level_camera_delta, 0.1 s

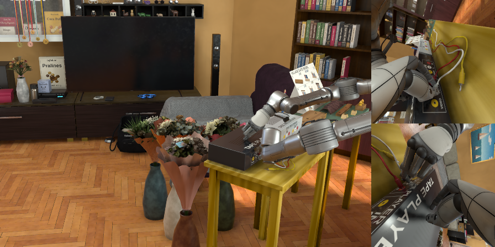R 299 689 1774, -50 81 31, -53 0 -85, 6, tips 16 33 134, 17 63 135, 7 47 81, -11 43 71. L 356 748 1686, -37 81 45, -60 16 -79, 0, tips 17 -41 134, 18 -62 135, 7 -49 68, -11 -47 60. Base. Camera 795, 0 33 94, 100 -1 0

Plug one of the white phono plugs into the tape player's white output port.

R500513500499500498507t500499500i498511502m500500499r500500500 L496500502500500500501t503467483i507534482m500500500r500500500 B500500500
